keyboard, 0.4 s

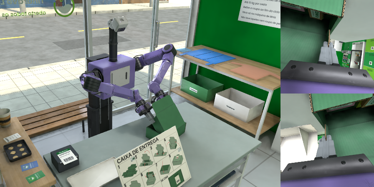R 128 861 1367, 61 57 -55, 68 -2 74, 2. L 268 859 1526, 63 56 -53, 63 2 78, 2. Base. Camera 1001, 2 44 90, 100 -5 0

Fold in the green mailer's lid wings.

R> f19 k7 q1 l7 x1 L> f20 k6 e1 l8 x2
